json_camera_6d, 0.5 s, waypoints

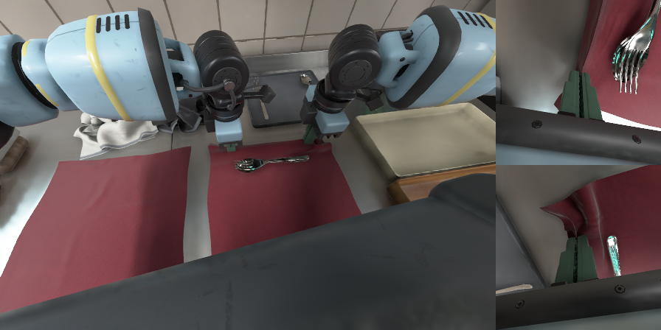R 157 -69 466, -3 46 89, 15 88 -45, 2. L -42 -49 451, -1 47 88, 14 88 -46, 2. Base. Head -14 57. Camera 387, 0 -54 -84
{"right": {"position": [0.157, -0.069, 0.466], "rotation": [0.988, -0.121, 0.094, 0.151, 0.880, -0.451], "gripper": 0.002}, "left": {"position": [-0.042, -0.049, 0.451], "rotation": [0.989, -0.123, 0.076, 0.145, 0.876, -0.460], "gripper": 0.002}, "base": [0.000, 0.000, 0.000], "head": [-0.248, 0.999]}

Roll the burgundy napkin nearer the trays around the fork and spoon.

{"right": {"position": [0.161, -0.063, 0.445], "rotation": [0.988, -0.123, 0.095, 0.148, 0.935, -0.323], "gripper": 0.002}, "left": {"position": [-0.040, -0.044, 0.428], "rotation": [0.989, -0.126, 0.076, 0.145, 0.932, -0.331], "gripper": 0.002}, "base": [0.000, 0.000, 0.000], "head": [-0.248, 0.999]}
